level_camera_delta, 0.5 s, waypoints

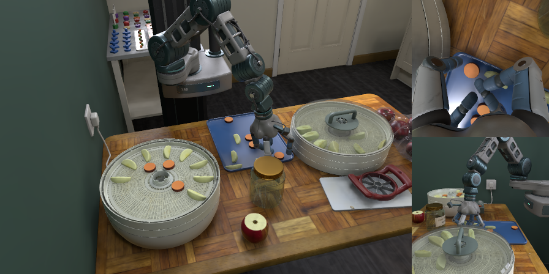R 195 749 883, 20 98 -4, -96 20 18, 39, tips 0 -62 158, 21 0 125, 0 -4 146, -21 0 125. Base. Camera 772, -3 60 80, 100 5 0

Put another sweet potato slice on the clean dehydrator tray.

R500515500500500500499t500504500i500500500m500500500r500500500 B500500500
